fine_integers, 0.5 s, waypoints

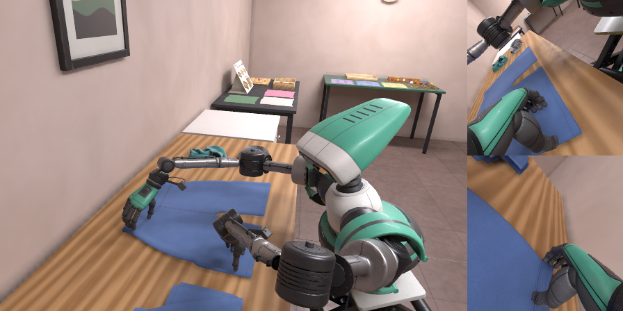R 753 -198 835, 20 -13 -97, 56 83 0, 62, tips 15 8 124, 21 86 125, 4 86 125, -12 86 122, -28 88 109. L 413 -6 830, 0 0 -100, 24 97 0, 62, tips 15 -9 124, 21 -85 125, 4 -86 125, -12 -86 122, -28 -88 109. Base. Camera 475 855 1540, -4 -92 -39, -100 3 3
75346,-19833,83451,8462,27861,-942,6229,1511,827,12449,2096,8557,12539,408,8555,12533,-1239,8588,12168,-2776,8810,10897,41262,-598,83027,3777,31184,78,6159,1508,-877,12449,2097,-8517,12528,412,-8554,12530,-1240,-8564,12160,-2783,-8759,10901,0,0,0

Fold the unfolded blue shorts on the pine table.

75510,-20004,82151,8346,27837,-881,6266,1516,784,12451,2091,8539,12502,407,8573,12536,-1243,8554,12167,-2743,8862,10919,41250,-688,81673,3767,31173,59,6155,1526,-866,12449,2096,-8493,12520,405,-8638,12533,-1243,-8547,12159,-2793,-8839,10919,-23,1,0
